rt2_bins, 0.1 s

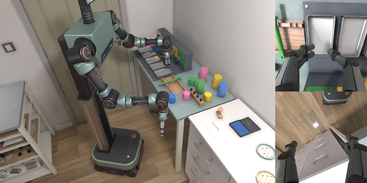R 508 -246 941, 0 0 -100, 0 100 0, 126, tips 0 -75 146, 12 74 147, -12 74 147. L 440 436 925, -6 -4 -100, -50 86 0, 34, tips 0 26 145, 12 -25 147, -12 -25 146. Base. Camera 630 -1058 1976, -23 71 -66, 97 22 -10

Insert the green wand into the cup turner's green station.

0 128 128 127 128 128 128 0 128 128 128 128 128 128 128 128 128 128 128 127 128 128 128 186 128 128 128 128 128 128 128 128 128 128 128 128
